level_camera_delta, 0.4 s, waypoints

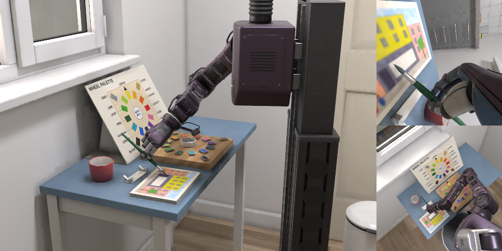R -132 544 1346, -57 79 21, -35 0 -94, 8, tips 12 28 105, 20 50 105, 5 49 105, -9 36 47, -18 35 43. Base. Camera 623, 0 31 95, 100 1 0

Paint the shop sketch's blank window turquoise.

R500500500500500500492t500515495i499494498m500493497r500500500l500500500
